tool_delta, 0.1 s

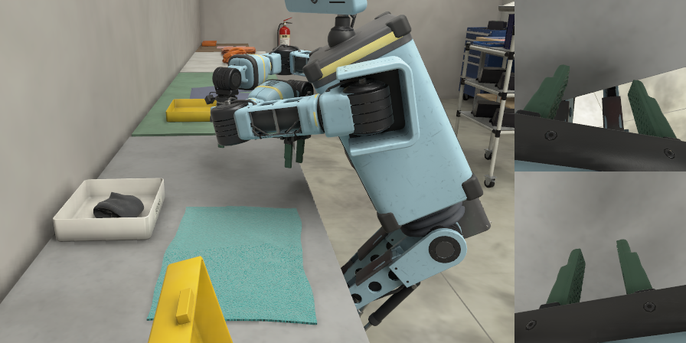R -107 442 1506, -5 100 -7, 52 9 85, 36. L 109 463 1378, -4 100 -7, 51 8 85, 65. Base. Camera 1330, 0 34 94, 100 1 0

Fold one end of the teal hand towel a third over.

R500501500500500500500 L500501500500500500500 B495514570
